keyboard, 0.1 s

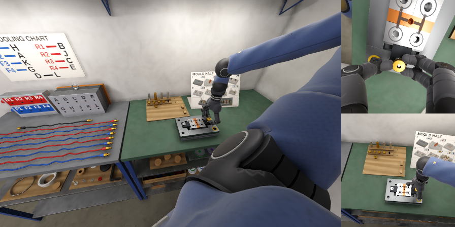R 261 543 561, 0 100 0, -36 0 93, 14, tips 0 -20 158, 15 17 160, -15 16 160. Base. Head -44 40. Camera 609, 0 65 76, 100 0 0

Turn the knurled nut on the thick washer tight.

> e8 thumb 0 -1 0 index 0 2 0 middle 0 2 0
